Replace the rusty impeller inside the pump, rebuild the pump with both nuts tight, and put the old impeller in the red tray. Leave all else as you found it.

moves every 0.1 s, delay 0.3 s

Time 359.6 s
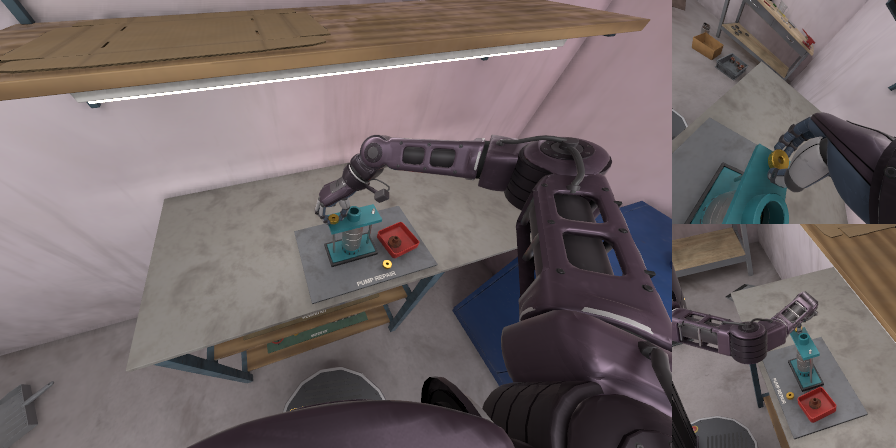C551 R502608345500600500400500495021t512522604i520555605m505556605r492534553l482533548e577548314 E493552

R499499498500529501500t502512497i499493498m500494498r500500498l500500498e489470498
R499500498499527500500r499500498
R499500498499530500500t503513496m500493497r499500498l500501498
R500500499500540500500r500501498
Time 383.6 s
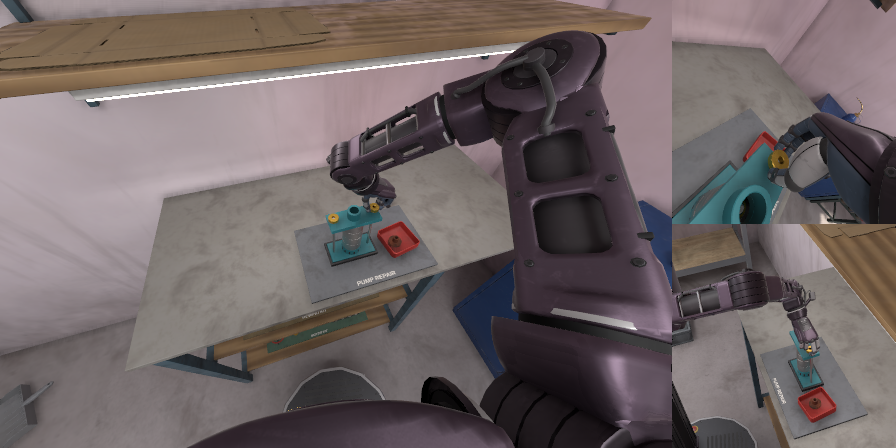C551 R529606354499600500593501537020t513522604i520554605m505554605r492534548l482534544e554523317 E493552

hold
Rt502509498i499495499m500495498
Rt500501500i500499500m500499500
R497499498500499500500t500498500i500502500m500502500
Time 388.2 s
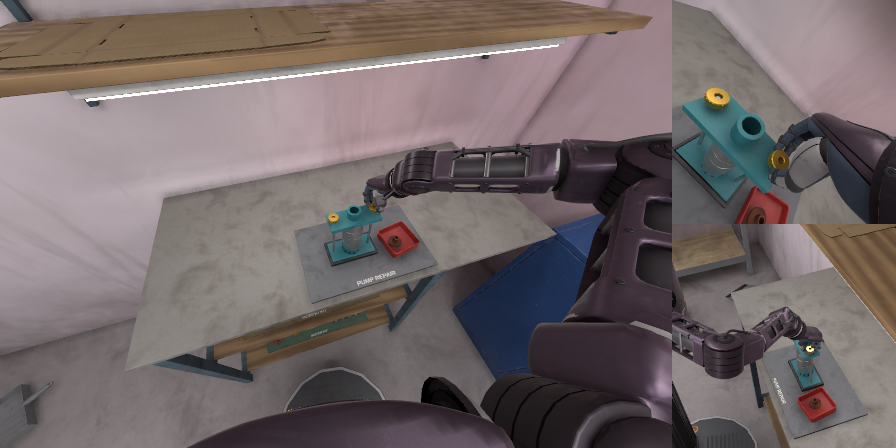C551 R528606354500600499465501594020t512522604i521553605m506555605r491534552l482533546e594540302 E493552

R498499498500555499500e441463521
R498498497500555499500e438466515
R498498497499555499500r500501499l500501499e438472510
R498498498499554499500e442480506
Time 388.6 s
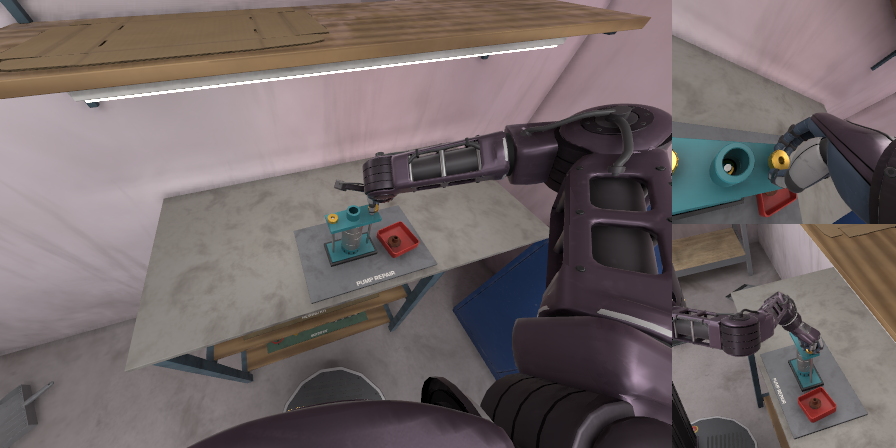C551 R528607354499600500541501591020t511522604i520553605m506555605r492534550l482533545e577535312 E493552

R497498498499547499500e453489503
R497498498500527500500
R497498498500509500500m500491496r500501499
hold
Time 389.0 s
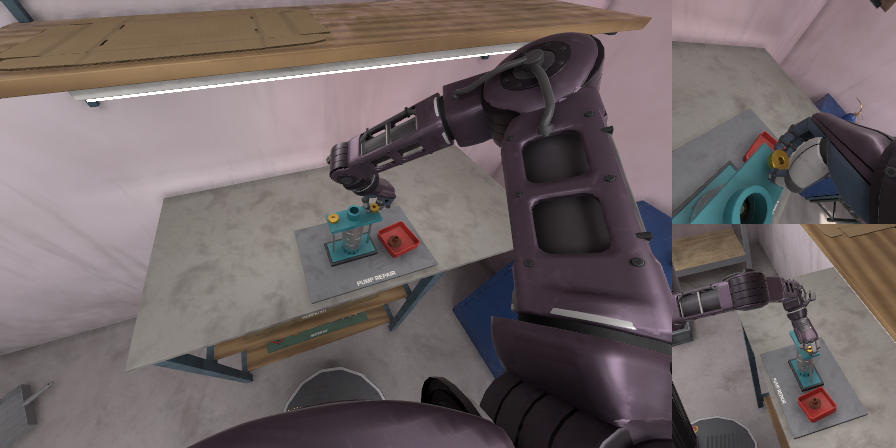C551 R529607354499600500593500537020t512522604i520554605m505554605r492535548l482535543e554524317 E493552

Rt503510498
Rt501506499i499496499m500495498
Rt500501500i500499500m500499500
Rt500498500i500502500m500502500
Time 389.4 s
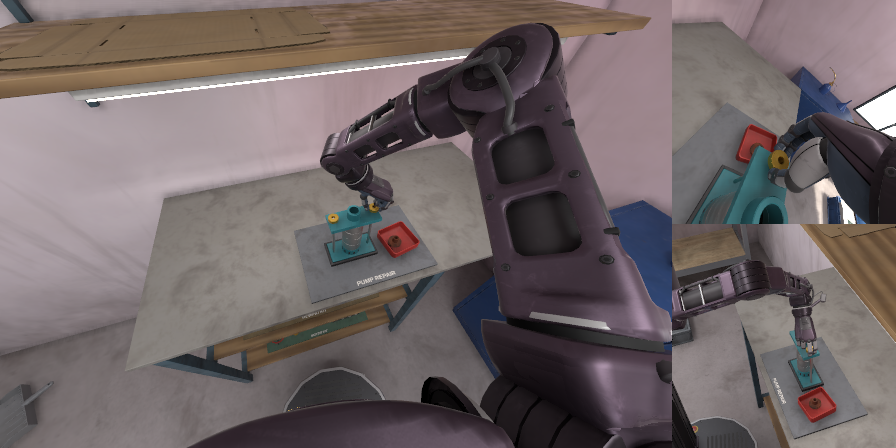C551 R529607354500600500599500514020t512522604i520554605m505554605r492536547l482535543e547523317 E493552

R497499498499499500500t500496500i500504500m500503500
R498499498499491500500t500496500i500504500m500503500
R499499498500472500500t500498500e510488494
R500499499500455500500
R499500498500447500500i500502500m500502499r500499501l500500501
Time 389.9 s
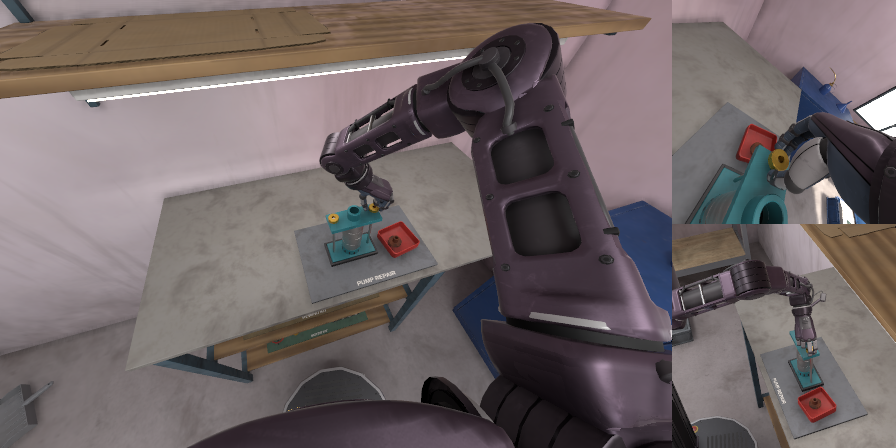C551 R528606354500600500599500516027t512519604i520558605m505558606r492536547l482535543e547523317 E493552

R499500497499445501500r500500503l500499503e551506492
R498500498499445501500r500499503e568525491
R500499500501447501500r500498503l501499504e573535485
R500500500501447501500r500498503e567540479
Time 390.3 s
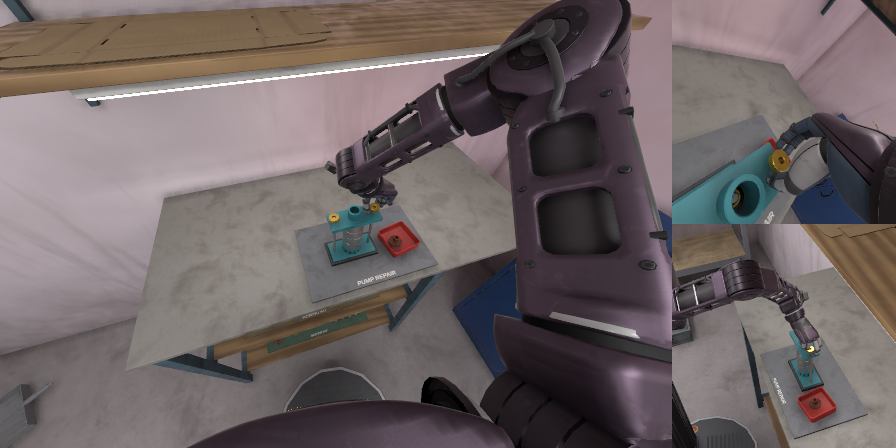C551 R528606354500600499570500572030t512518604i521560606m505560605r492535548l481535543e555518314 E493552

R500500499501447500500t501500500i499500500l501499503e559539475
R500499499501447500500r500500502l500499502e543527476
R500499499500450501500r500500502e528514481
R499499500500457501500l500500501
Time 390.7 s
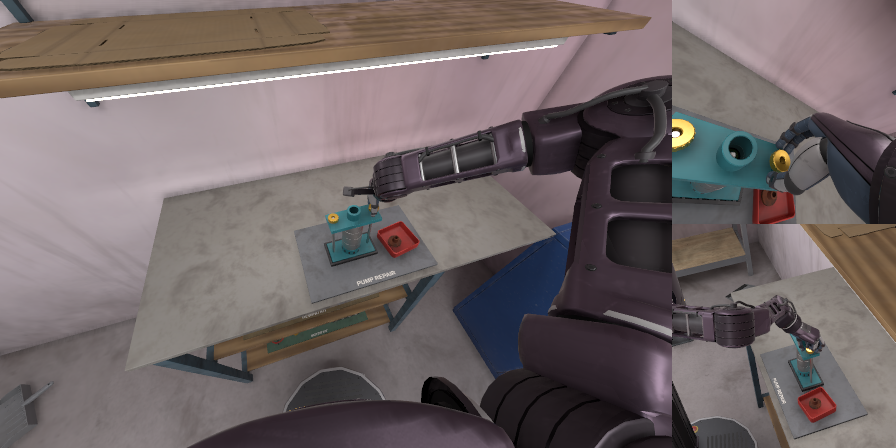C551 R528606354500600499500501600031t512518604i521561606m505561605r492533552l482534548e581530309 E493552

R500500501500464501500r500500501
R500500501500466500500r500501501e503504498
R499499501501465500500e505521499
R499499500501464500500e505536501
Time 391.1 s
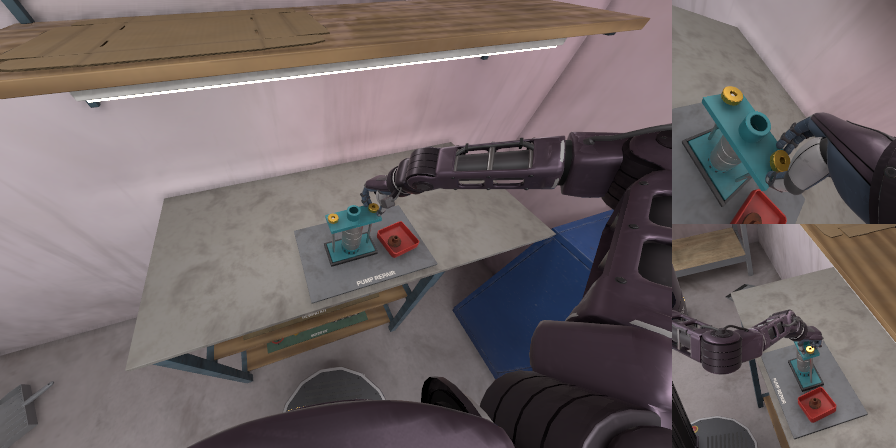C551 R528606354500600499438501578031t513517604i520561606m505561605r492533554l482533549e594537302 E493552

R500500499500466501500
R500500498500478501500
hold
hold
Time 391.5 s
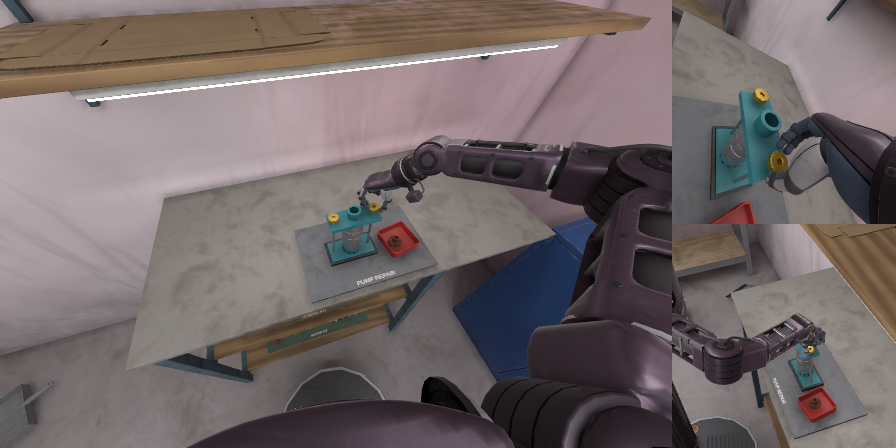C551 R528607354500600500408500539031t513517604i520561606m505561605r492534555l482533550e595545302 E493552

R498499499
Rt500504500i500494500m500495500
hold
Rt500504500i500494500m500495500
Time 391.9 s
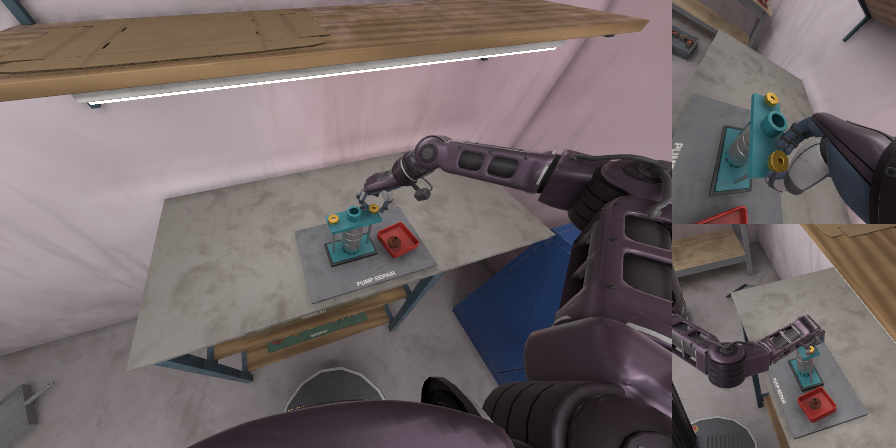C551 R528607354500600500404500526031t513517604i520561606m505561605r492534555l482533550e595549303 E493552

Rt500499500i500494500m500495500
R499500499500501500500i500494500m500495500
Rt500502500i500498499m500499500
R500500498500504500500t500509499i500497499m500499499
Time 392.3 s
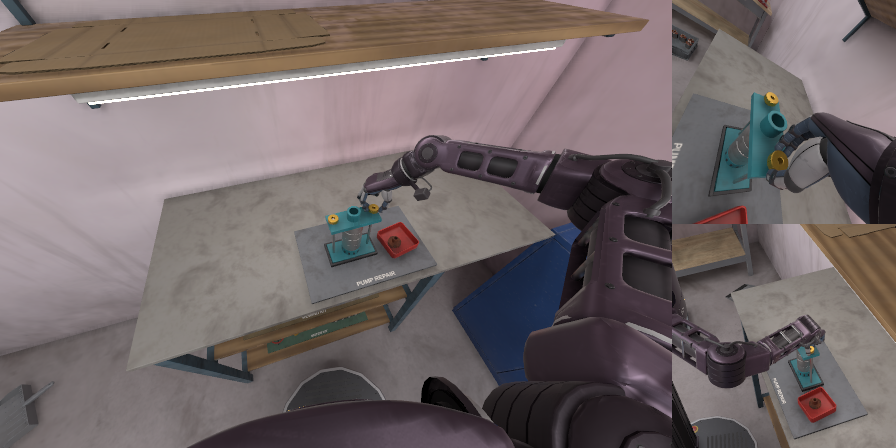C551 R528607354500600500404500527023t513520604i520555606m505556605r492534555l482533550e594549303 E493552

R500500499500517499500t501515497i499495498m500497498r500500498l500500498
R500500499500531499500t501517495i499493497m500494497e505482494
R499500499500537499500t502515496i498492497r500500498l501500498e501475496
R499500498500537500500t502515496i498490497m499492497r500500498l501501498
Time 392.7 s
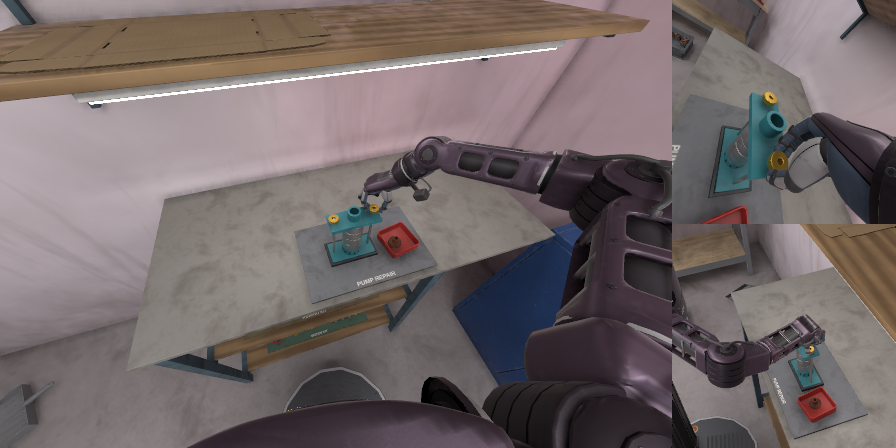C551 R528607354500600500405500532021t513520605i520553606m505555605r492534555l482533550e595548302 E493552

R498499498500537500500t503514496r500500498
R499500499500539500500r500500498l500500498
R499500499500546500500
R499499499500552500500t504514496r499500498l500500498e480502517
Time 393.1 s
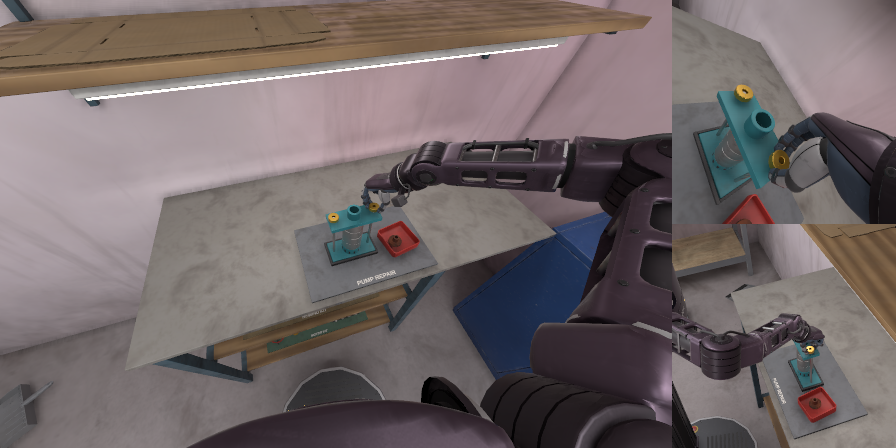C551 R528606354500600500433501574019t511522604i520553605m505555605r492534552l483534547e596539301 E493552

R499499499500555500500
R498500498500555500500r500500498l500501498e461487525
R498500498500555499500e447471526
R498499498500555499500e439463522
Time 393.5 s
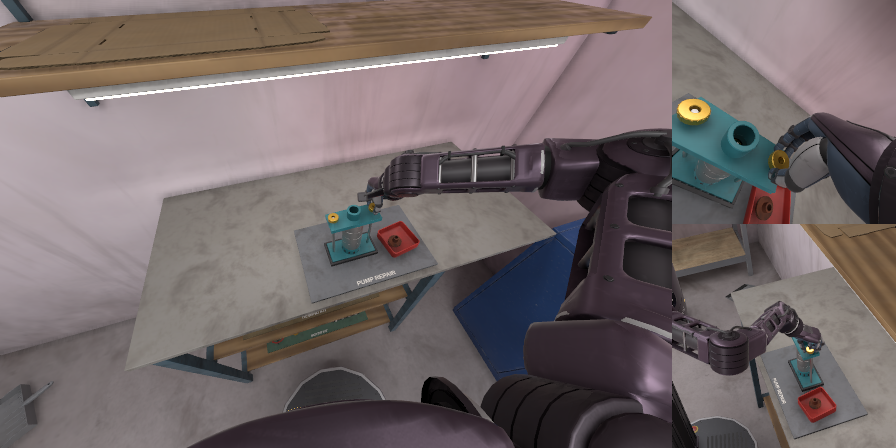C551 R528606354500600499493501600019t512522604i520553606m504555605r492534550l482534545e591541305 E493552

R498499498500555499500r500501499l500501499e437464515
R499499498499555499500e438472510
R498499497499555499500e442481506
R498499498499548499500e453489503
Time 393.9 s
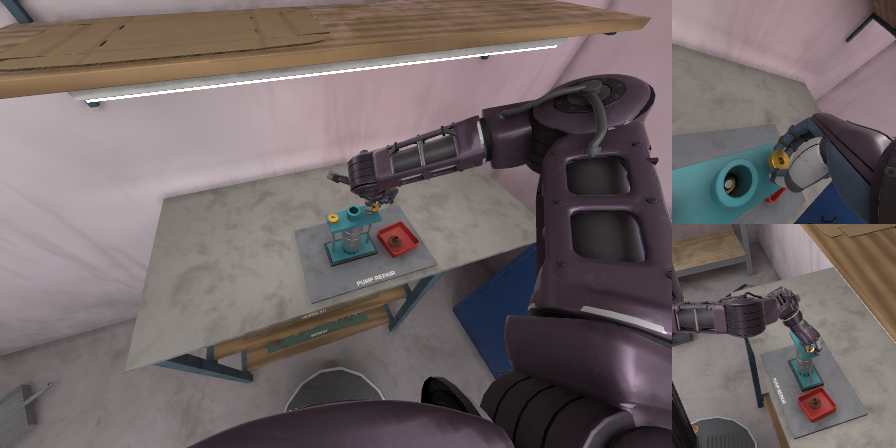C551 R528607354499600500565501576019t512522604i520553606m504555605r492534548l482534543e572531314 E493552

R497498498500527500500i498489497r499501499
hold
hold
hold
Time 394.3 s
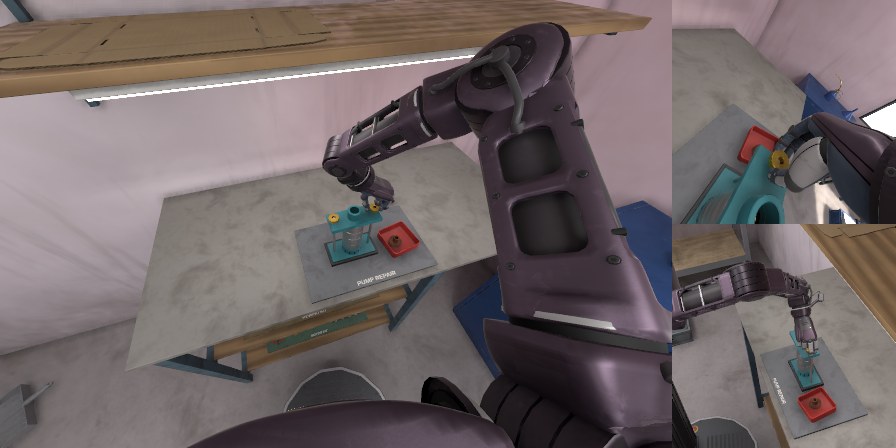C551 R529607354500600500599500517019t512522604i520553606m504555605r492535548l482535543e550523317 E493552

hold
R497499498t503512497i499491497m500494498r500501500
Rt501505499i499496499m500497499
Rt500499500i500501500m500501500r500499500
R497499498499496500500t500497500i499503500m500503500r500499500
R498499498499478500500t500495500i500504500m500504500
R499500498500458500500i499507499m500504499r500500502l500499503e517485492
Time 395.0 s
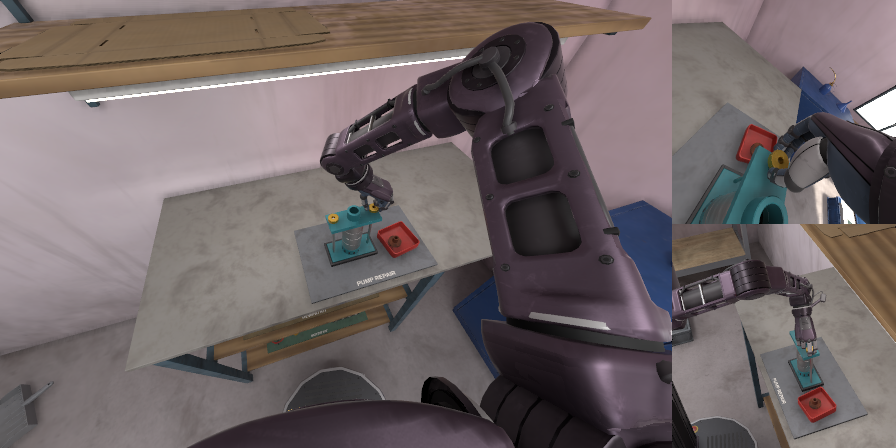C551 R529607354500600500599500514020t513522604i520554606m504555605r491536547l482535543e547523317 E493552

R499500498500448500500t500498500m501504499r500499503
R499500498499446500500i500503499m501502500r500499506l501498505e545500492
R499500498499447501500i500499500l500500503e564521492
R500500499500447501500r500500502l500500502e572533487
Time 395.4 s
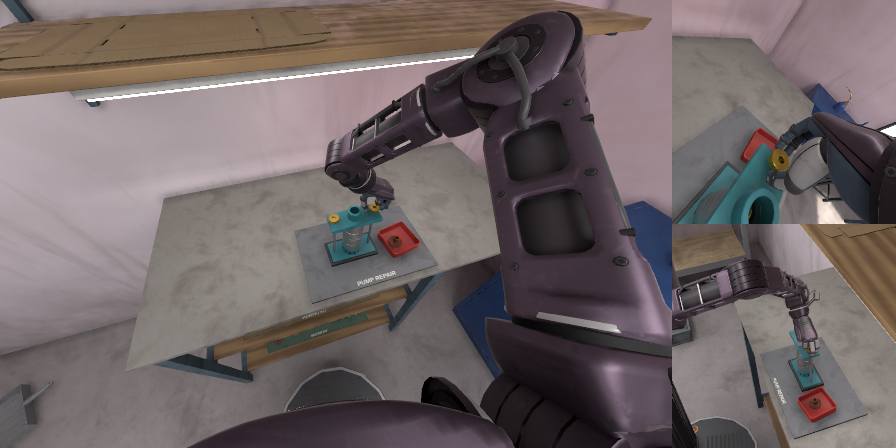C551 R529606354500600500590500543029t513518604i520559606m504560605r491535548l482535543e551520315 E493552

R500499500501447501500i500499500r500500502l500500501e570538480
R499499500501447501500l500500501e561540476
R500499499501448501500r500500502e546531476
R500500499500448500500l500500501e533519479
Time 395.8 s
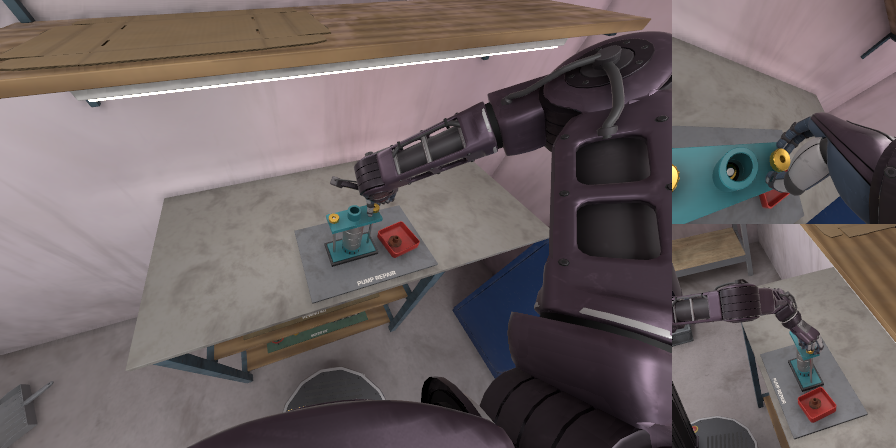C551 R528607354500600499534501594032t513517604i520561605m505562605r491534553l482534548e573525312 E493552

R500500500500455501500r500500501
R500500500500461501500
R500499501500466501500
R499499501501466500500e504514499
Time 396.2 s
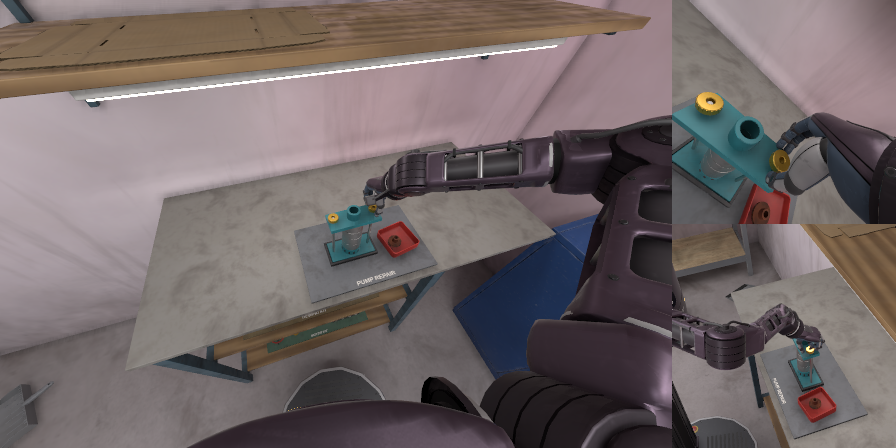C551 R528606354501600499460501592032t513517604i520561605m505562605r491534555l481534549e592537303 E493552

R499500500501464500500e505533501
R500500499500463500500e501537504
R500500499500474501500
R498500498
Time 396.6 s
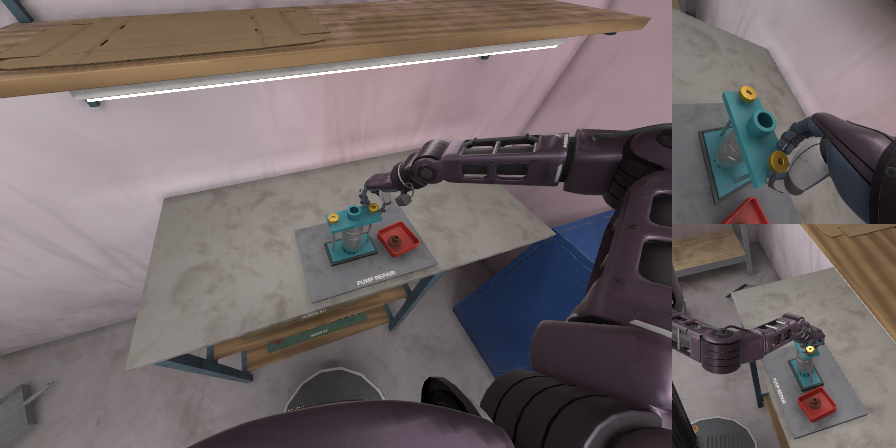C551 R528606354500600500419500559032t513517604i520561605m505562605r491534555l481534549e595538302 E493552

hold
hold
hold
hold
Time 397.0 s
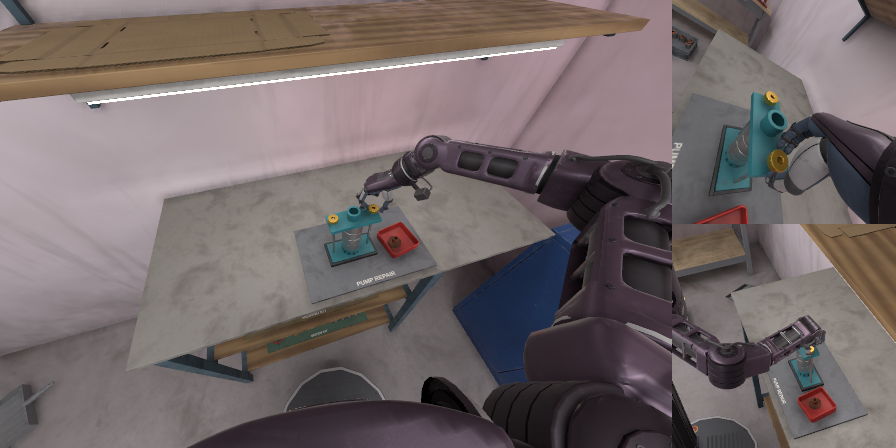C551 R528607354499600500404499526032t513517604i520561605m505562605r491534555l481534549e594549302 E493552

hold
R500499499
hold
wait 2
Rt500504500i500495500m500495500l501499501
